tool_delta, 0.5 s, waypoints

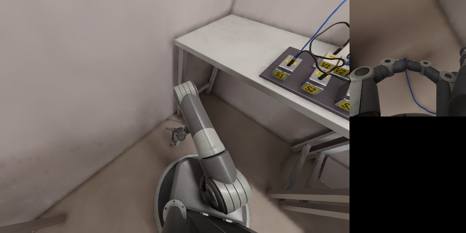R -22 1002 398, -58 82 -6, -22 -8 97, 0, tips 0 -13 157, 30 110 168, 0 7 160, -30 111 168. Base. Head 13 57. Camera 1158, 0 84 54, 100 0 0

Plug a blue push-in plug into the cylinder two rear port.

R495499508t500501499i500499500m500498498
